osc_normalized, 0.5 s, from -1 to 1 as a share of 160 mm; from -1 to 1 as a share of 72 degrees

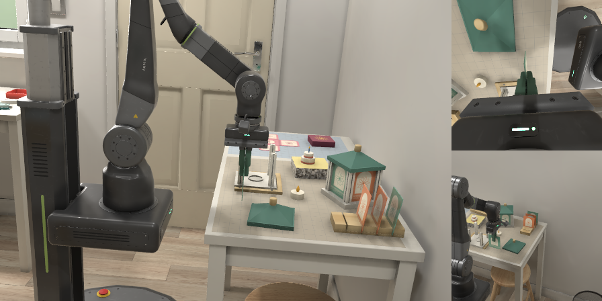R 382 -47 84, 0 1 -100, -100 0 0, 1. Base. Camera 377 -1236 517, -4 95 -30, 100 6 6

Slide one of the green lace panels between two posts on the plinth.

[0.103, 0.482, 0.512, 0.000, 0.000, 0.000, 0.99, 0.000, 0.000, 0.000]
